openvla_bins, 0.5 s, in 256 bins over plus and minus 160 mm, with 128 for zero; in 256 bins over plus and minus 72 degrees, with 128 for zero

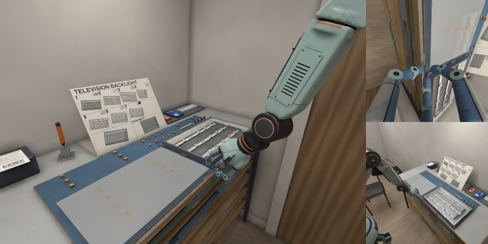R 110 154 646, -44 57 69, -20 -81 54, 19, tips 0 -17 147, 15 8 146, -15 9 146. Base. Camera 440, 1 -93 -37

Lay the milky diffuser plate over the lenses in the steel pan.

63 153 74 130 129 174 33 128 128 128 128 128 128 128 128 128 128 128 128
